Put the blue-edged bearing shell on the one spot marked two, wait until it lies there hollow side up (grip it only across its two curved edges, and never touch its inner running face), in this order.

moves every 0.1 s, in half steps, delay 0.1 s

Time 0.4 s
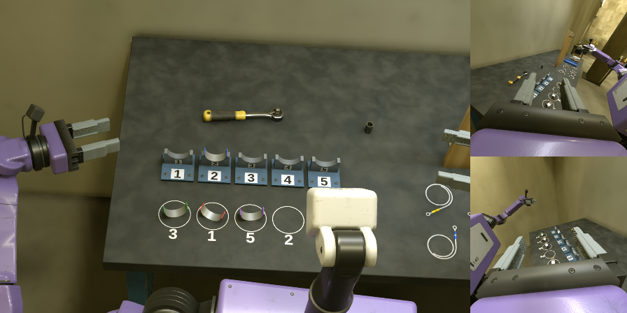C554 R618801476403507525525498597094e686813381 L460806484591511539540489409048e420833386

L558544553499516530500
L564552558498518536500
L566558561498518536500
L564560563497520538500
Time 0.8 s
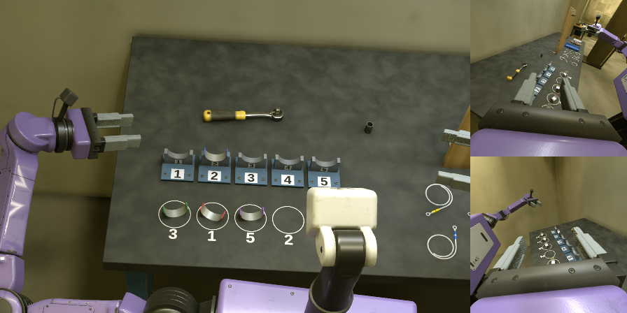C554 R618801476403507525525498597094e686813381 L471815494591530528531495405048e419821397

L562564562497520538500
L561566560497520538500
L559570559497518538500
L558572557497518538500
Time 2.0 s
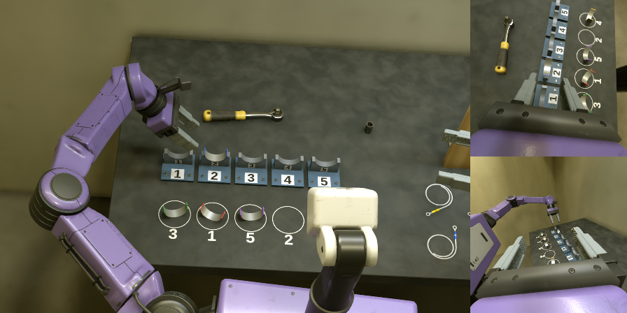C554 R618801476403507525525498597094e686813381 L498853518562578499499499400048e440797439

L509526503501500502500
L506514501
hold
hold
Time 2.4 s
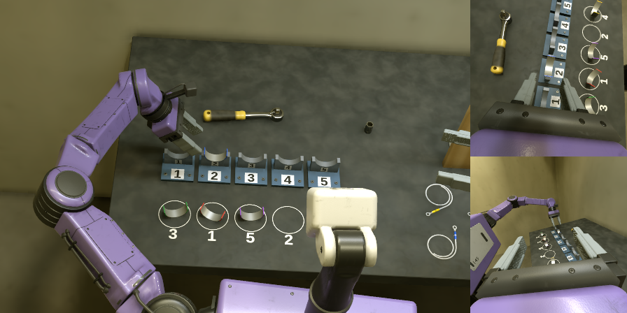C554 R618801476403507525525498597094e686813381 L500857518561579499499500400048e441798440

hold
L502502499
L509512499
L519524499
L529536500
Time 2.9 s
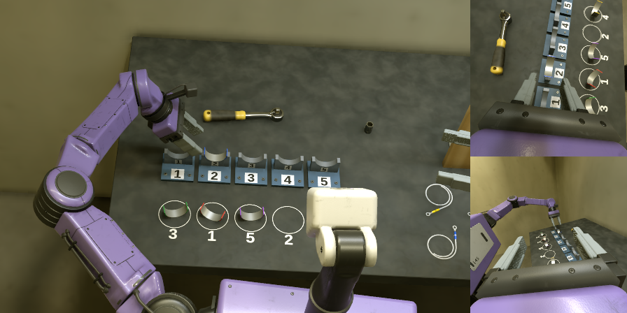C554 R618801476403507525525498597094e686813381 L501858518561579499499500400048e441798441

L533542499502500499500
L532540497
L525532498
L516520499
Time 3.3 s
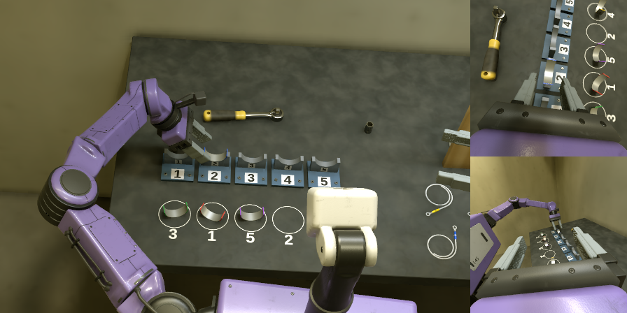C554 R618801476403507525525498597094e686813381 L506865518562579499499500400048e443801443

L510512500
hold
hold
hold
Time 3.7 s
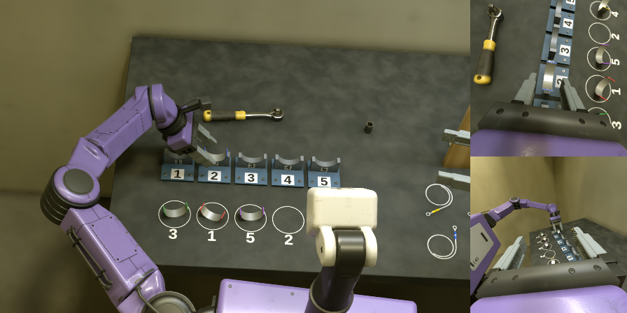C554 R618801476403507525525498597094e686813381 L508867518562579500499500400048e443801443

L500500500500500500468
hold
hold
hold
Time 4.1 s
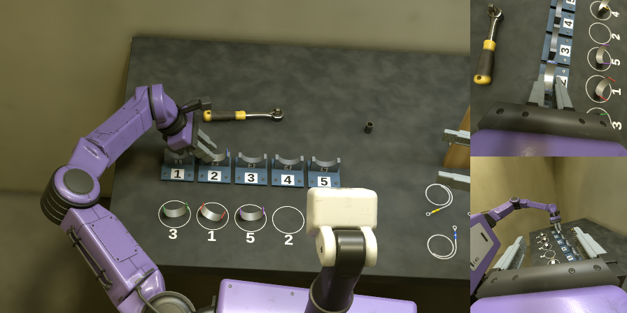C554 R618801476403507525525498597094e686813381 L508867518562579500499501400020e443801443

L500498500
L499486498500500500496
L501470497
L514454488
L532444473
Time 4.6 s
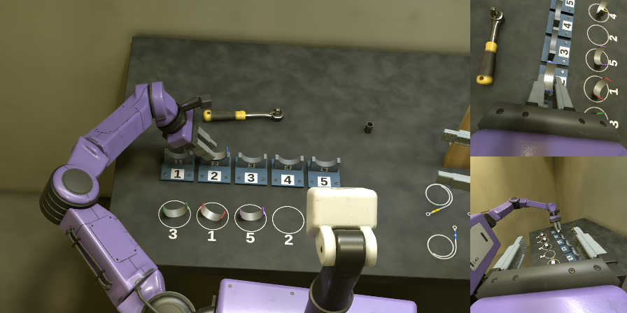C554 R618801476403507525525498597094e686813381 L509863518562579500499501400020e443800442

L561450451
L580460433
L596476420
L599488418
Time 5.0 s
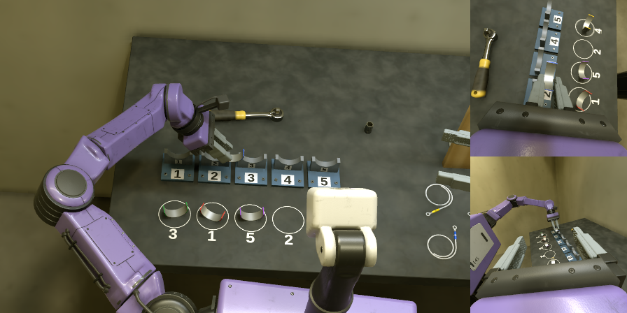C554 R618801476403507525525498597094e686813381 L519856509561579500499501400020e441796440

L601502417
L599512418
L597522422e523480513
L589530428e530480519
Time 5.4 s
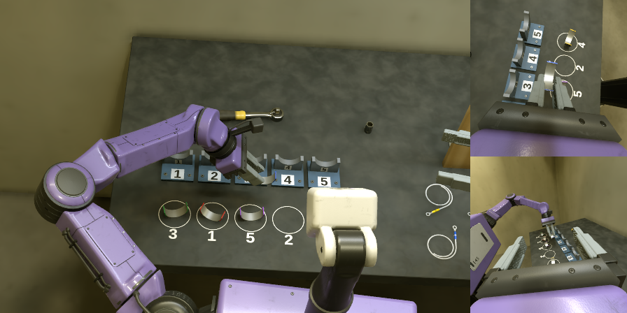C554 R618801476403507525525498597094e686813381 L539857492561579500499501400020e443792440

L572538442
L552540455
L531538474
L516532484
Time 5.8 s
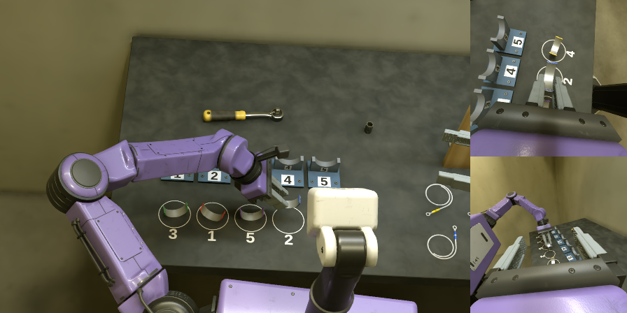C554 R618801476403507525525498597094e686813381 L550864483562579500499500400020e448790443

L505522494
L503512498
L500506500
hold
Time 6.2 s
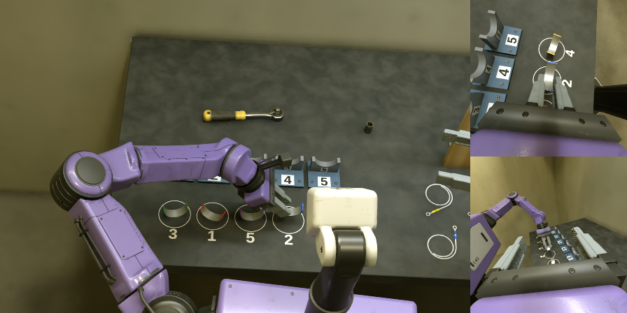C554 R618801476403507525525498597094e686813381 L551867483562579500499501400020e449791444

hold
hold
L500514500
L500528500
L500538500
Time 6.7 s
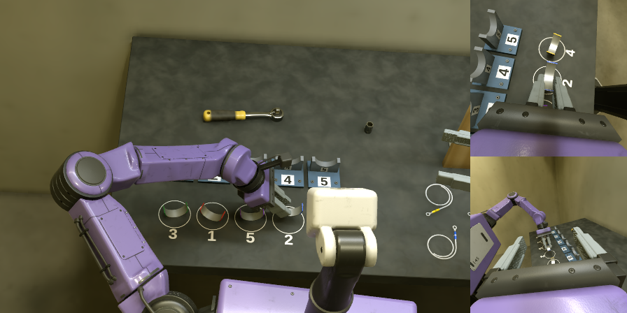C554 R618801476403507525525498597094e686813381 L550868483562579500499500400020e449792445

L500536500
L500526500
L500516500
L500508500
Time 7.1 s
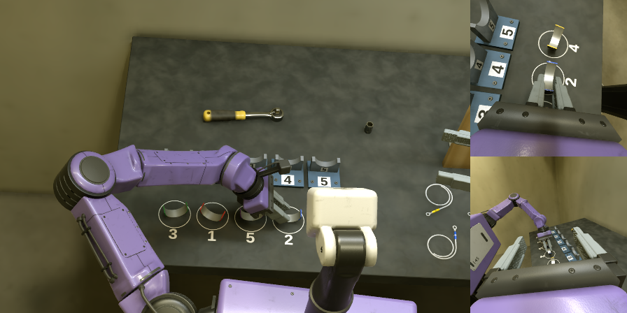C554 R618801476403507525525498597094e686813381 L550874483562579500499500400020e450795447

hold
hold
L500500500500500500536
hold
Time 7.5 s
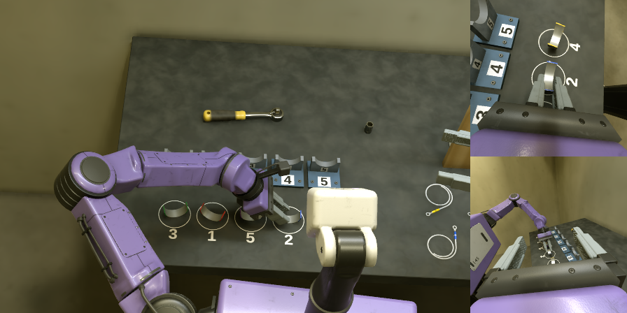C554 R618801476403507525525498597094e686813381 L550875483562579500499500400031e450795447

L500500500
hold
L499498498
L493482500
L486464500
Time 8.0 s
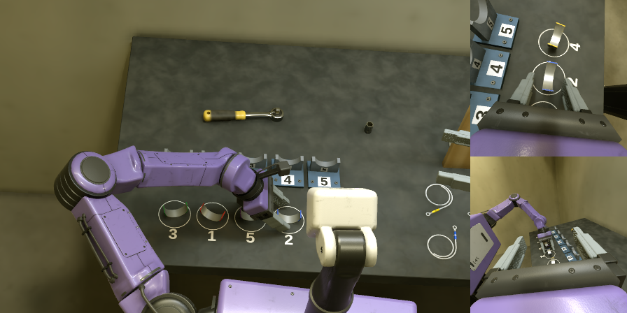C554 R618801476403507525525498597094e686813381 L550874483562579500499501400056e450795446

L474438501
L466418499e467472459
L456400499
L451394499
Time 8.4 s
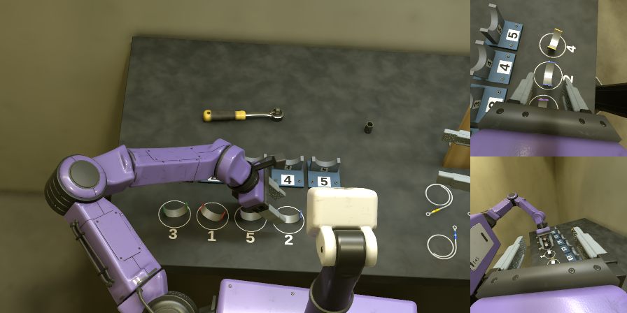C554 R618801476403507525525498597094e686813381 L547865483562579500499501400056e446792442

L450398498
L453410498
L461430500498500501500
L472452502
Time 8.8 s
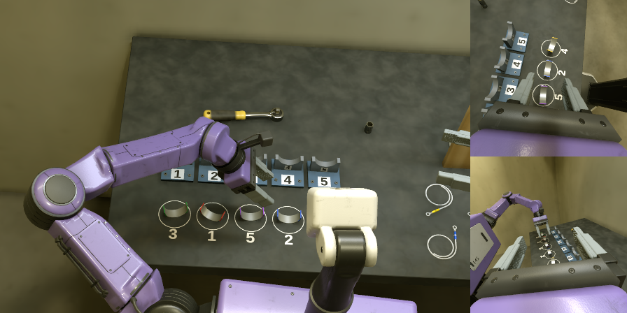C554 R618801476403507525525498597094e686813381 L538847483562578500499501400056e438789432

L486474500
hold
hold
hold
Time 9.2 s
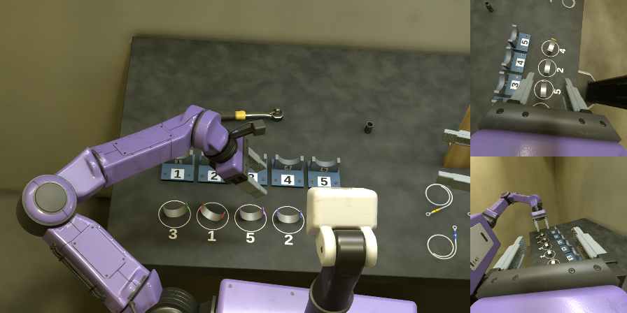C554 R618801476403507525525498597094e686813381 L534841483562579500499500400056e436788429

L500500500
hold
hold
hold
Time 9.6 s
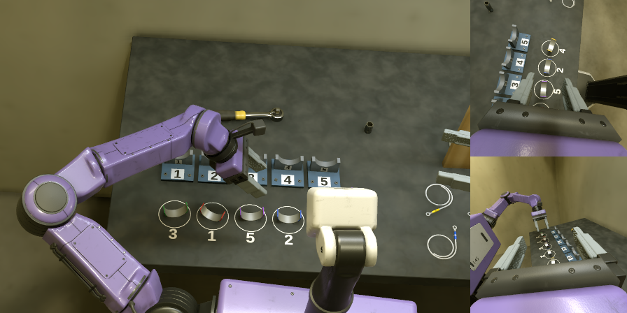C554 R618801476403507525525498597094e686813381 L534841483562579500499500400056e436788429

hold
hold
hold
hold
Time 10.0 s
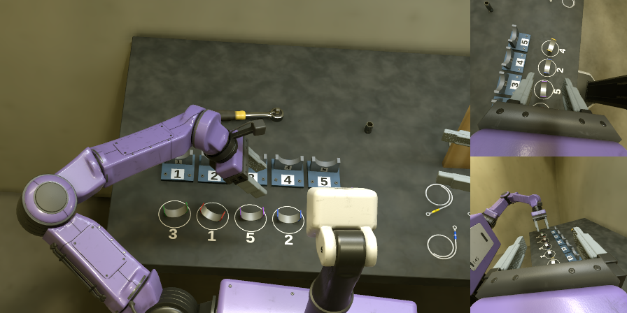C554 R618801476403507525525498597094e686813381 L534841483562579500499500400056e436788429

hold
hold
hold
hold
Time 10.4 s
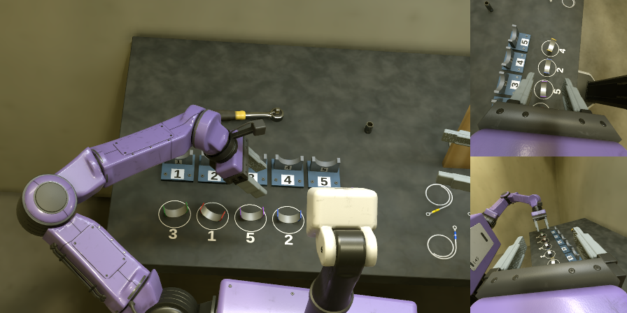C554 R618801476403507525525498597094e686813381 L534841483562579500499500400056e436788429

hold
hold
hold
hold
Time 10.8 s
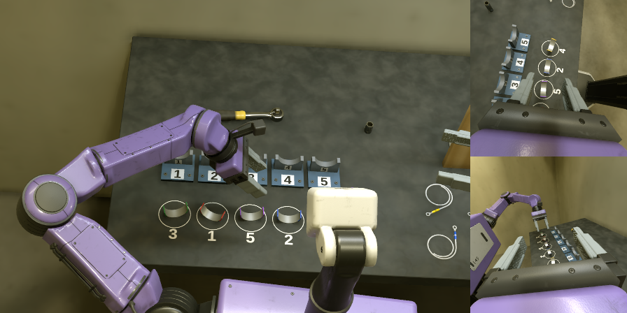C554 R618801476403507525525498597094e686813381 L534841483562579500499500400056e436788429

hold
hold
hold
hold
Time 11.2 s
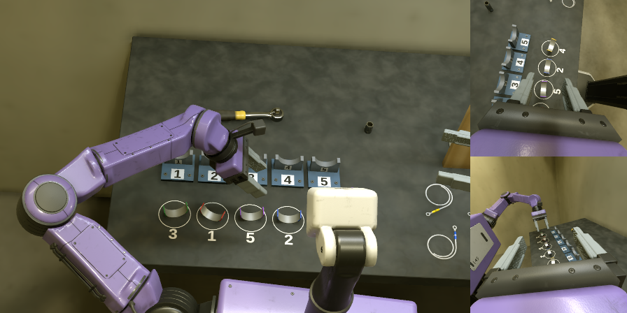C554 R618801476403507525525498597094e686813381 L534841483562579500499500400056e436788429

hold
hold
hold
hold
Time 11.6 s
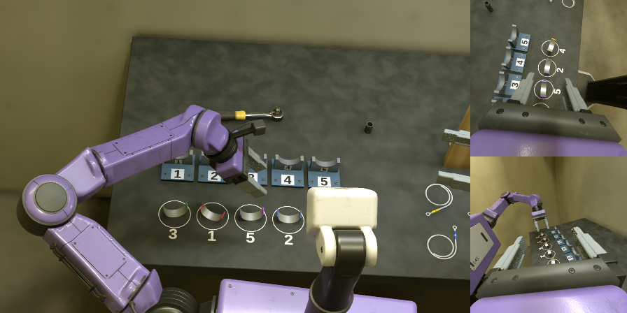C554 R618801476403507525525498597094e686813381 L534841483562579500499500400056e436788429

done
